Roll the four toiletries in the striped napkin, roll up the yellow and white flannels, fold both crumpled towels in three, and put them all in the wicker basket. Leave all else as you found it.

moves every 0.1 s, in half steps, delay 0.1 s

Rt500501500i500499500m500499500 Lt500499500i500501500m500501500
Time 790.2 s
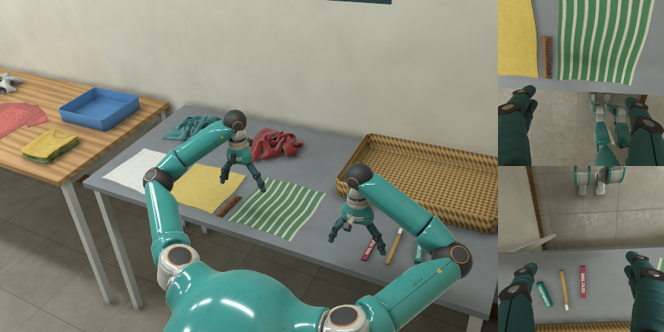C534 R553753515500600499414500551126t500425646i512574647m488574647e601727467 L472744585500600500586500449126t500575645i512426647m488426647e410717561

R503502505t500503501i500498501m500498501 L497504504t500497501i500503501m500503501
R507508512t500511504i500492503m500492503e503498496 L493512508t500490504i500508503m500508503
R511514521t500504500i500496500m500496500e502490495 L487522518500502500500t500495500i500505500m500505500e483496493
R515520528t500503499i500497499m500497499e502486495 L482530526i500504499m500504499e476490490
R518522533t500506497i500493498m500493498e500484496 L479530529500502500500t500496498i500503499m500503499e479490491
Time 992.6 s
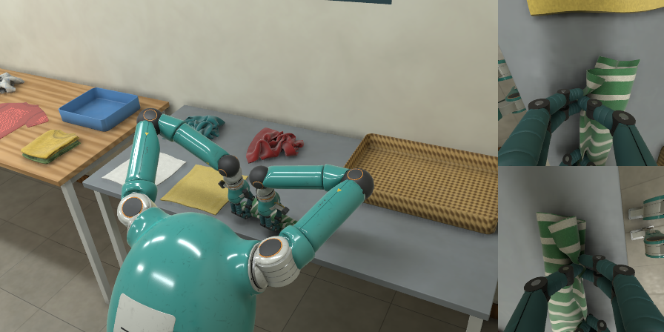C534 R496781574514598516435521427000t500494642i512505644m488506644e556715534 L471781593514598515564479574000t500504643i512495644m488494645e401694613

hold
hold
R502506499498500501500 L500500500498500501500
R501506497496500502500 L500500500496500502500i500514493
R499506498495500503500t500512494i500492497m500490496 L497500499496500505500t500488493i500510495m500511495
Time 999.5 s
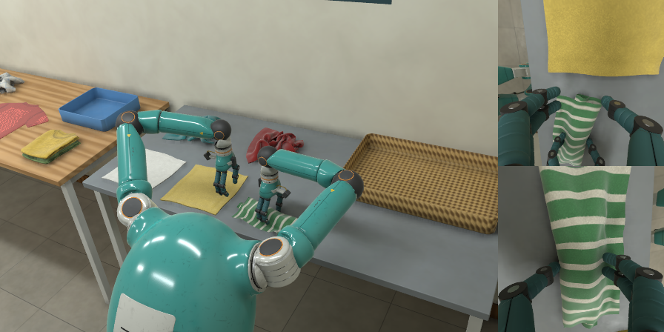C534 R493783590498600497437496423061t500461646i512539647m488539647e551721542 L457765611500600500551500586059t500539646i512462647m488463647e383694612

R499500498t500506499
R498500496501500502500t500506500i500496500m500495500
Rt500505500i500496500m500496500
Rt500505500i500496500m500496500
Rt500505499i500495500m500496500
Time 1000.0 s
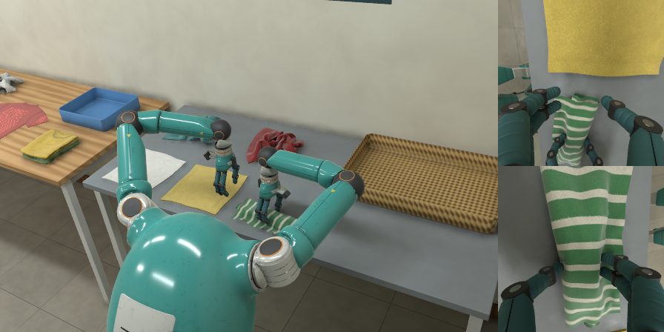C534 R493783589497600497437496423052t500466645i512535646m488534646e551721541 L457765611500600500551500586059t500539646i512462647m488463647e383694612

Rt500506499m500496500
R500502500i500495500m500496500
Rt500505500m500495500
Rt500504500i500495500
R499502498t500504500m500495500
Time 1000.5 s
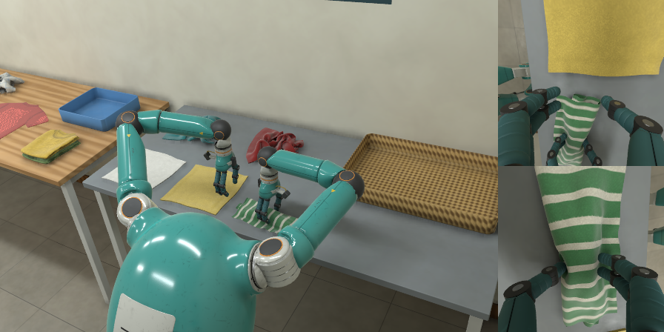C534 R492783589497600497437496423044t500470645i512532646m488531646e551721541 L457765611500600500551500586059t500539646i512462647m488463647e383694612

Rt500504499i500496499
Rt500505499i500496499m500495499
hold
hold
R500504500i500497500
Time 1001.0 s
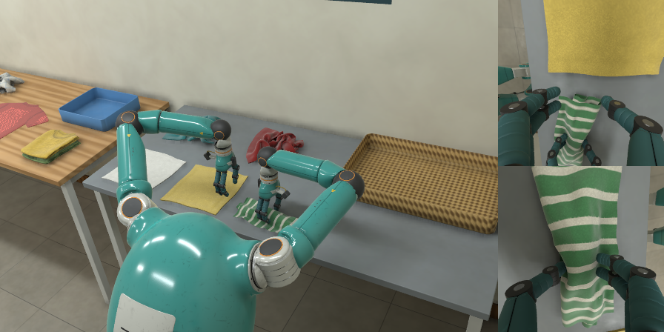C534 R492782589497600497437496423041t500471645i512529646m488529646e551721541 L457765611500600500551500586059t500539646i512462647m488463647e383694612

hold
Ri500497500
hold
hold
hold
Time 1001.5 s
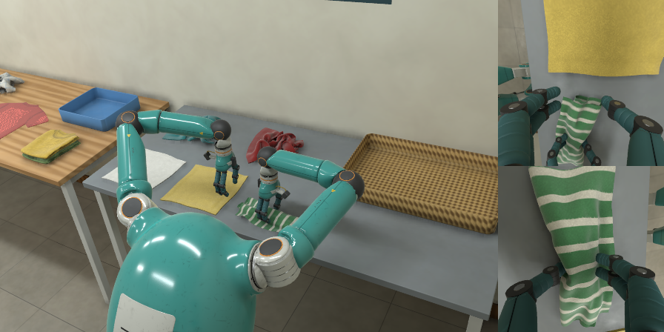C534 R492782589497600497437496423040t500471645i512529646m488528646e551721541 L457765611500600500551500586059t500539646i512462647m488463647e383694612

Rt500505500m500497500
hold
Rt500505499
Rt500505499i500497500m500496500
hold
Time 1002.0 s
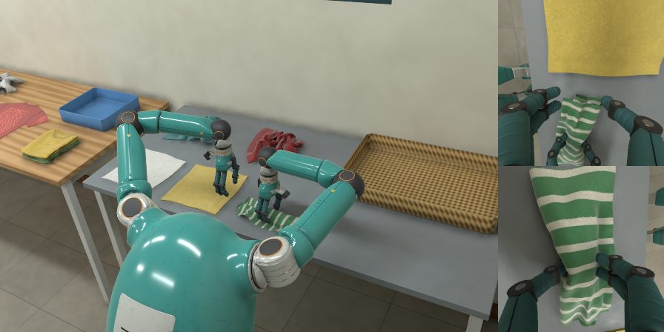C534 R492782589497600497437496423040t500471645i512528646m488528646e551721541 L457765611500600500551500586059t500539646i512462647m488463647e383694612

Rt500506499
hold
hold
R499504498i500496499m500496499
Rt500505499i500496499m500496499
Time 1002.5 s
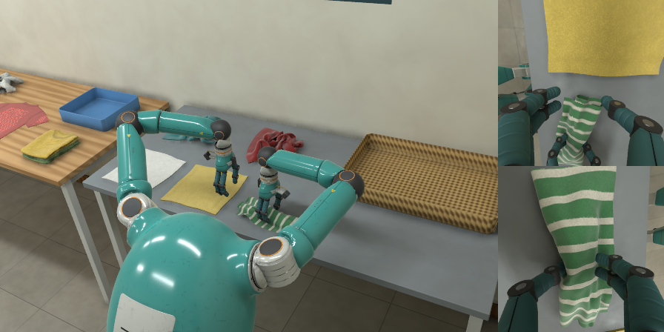C534 R492782589497600497437496423036t500474645i512528646m488526646e551721541 L457765611500600500551500586059t500539646i512462647m488463647e383694612

Rt500505499
Ri500496500m500497500
hold
hold
Rt500505499i500497500m500497500
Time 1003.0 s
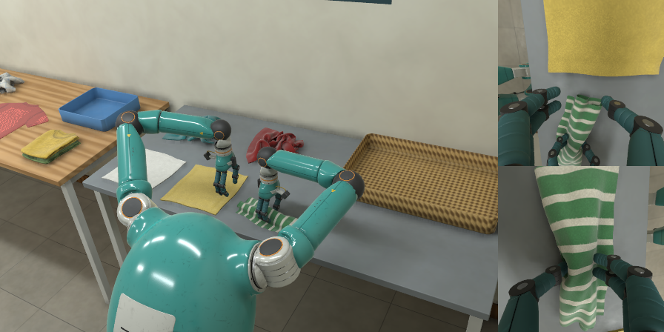C534 R492782589497600497437496423033t500475645i512525646m488525646e551721541 L457765611500600500551500586059t500539646i512462647m488463647e383694612

hold
hold
Ri500496499m500496499
hold
hold
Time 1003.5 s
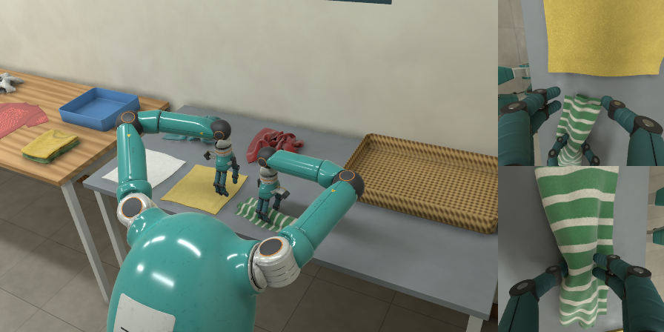C534 R492782589497600497437496423033t500475645i512525646m488524646e551721541 L457765611500600500551500586059t500539646i512462647m488463647e383694612

hold
hold
hold
hold
hold
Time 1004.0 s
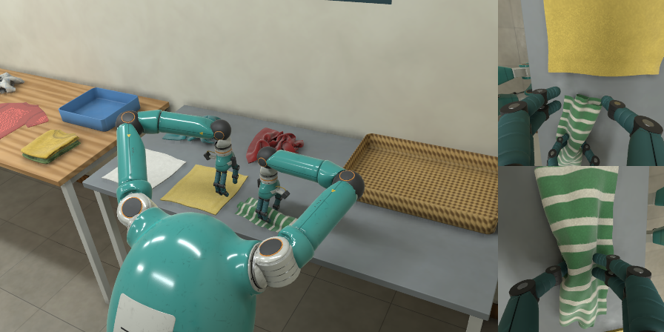C534 R492782589497600497437496423032t500475645i512525646m488523646e551721541 L457765611500600500551500586059t500539646i512462647m488463647e383694612

hold
hold
hold
hold
hold
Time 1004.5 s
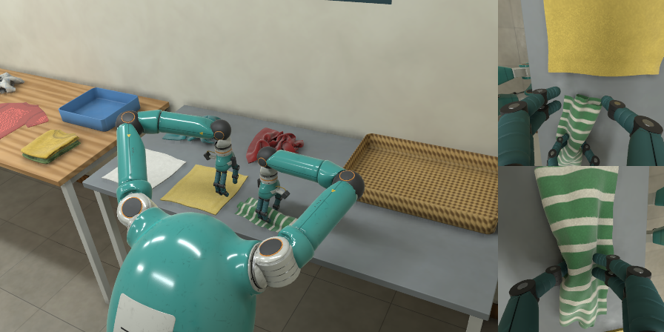C534 R492782589497600497437496423032t500475645i512525646m488523646e551721541 L457765611500600500551500586059t500539646i512462647m488463647e383694612

hold
hold
hold
hold
hold
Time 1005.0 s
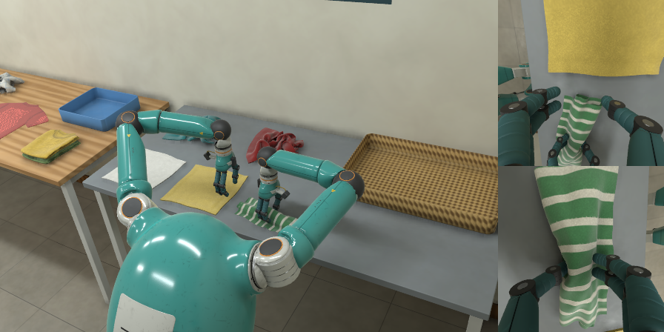C534 R492782589497600497437496423032t500475645i512525646m488523646e551721541 L457765611500600500551500586059t500539646i512462647m488463647e383694612

hold
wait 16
R500502500
R500500500
R500496500t500505499
R500494500
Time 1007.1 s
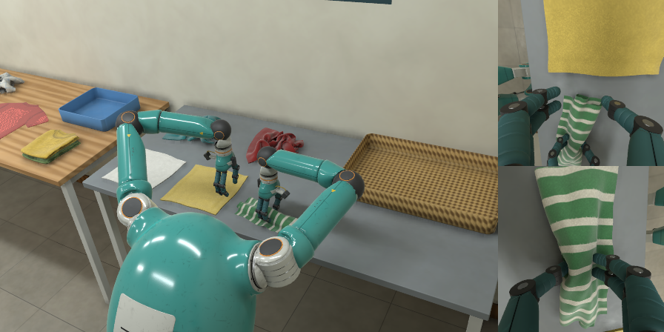C534 R492782589497600497437496423031t500476645i512524646m488522646e551721541 L457765611500600500551500586059t500539646i512462647m488463647e383694612

R500492500t500505499
R500490500i500497500m500498500
R500490500t500504499
R500490500t500504499i500496500m500497500
R501488502i500496499
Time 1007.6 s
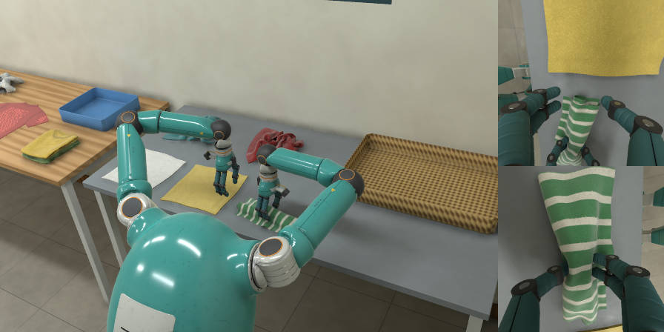C534 R492780589497600497437496423029t500477645i512524647m488522646e551720541 L457765611500600500551500586059t500539646i512462647m488463647e383694612

R501484502t500505499
R501482502m500496499
R501482502
R501482502
R501482502i500496499
